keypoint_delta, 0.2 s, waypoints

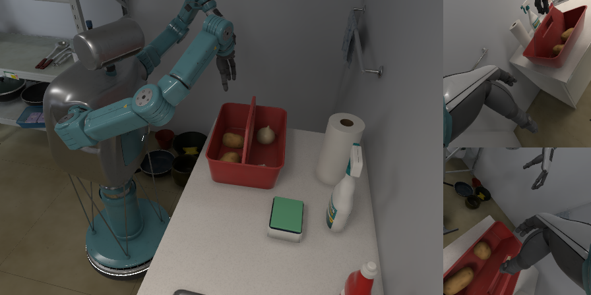R 27 549 1004, 15 98 -15, 19 12 97, 80, tips 15 -1 124, 21 94 126, 4 95 125. L -5 567 1372, 0 100 0, -83 0 55, 96, tips 15 12 123, 21 -106 124, 4 -106 125. Camera 840, 1 64 77, 100 -1 0

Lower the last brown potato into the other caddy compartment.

R500498500498499496500500505t500500500i500500500m500501500 L500500500
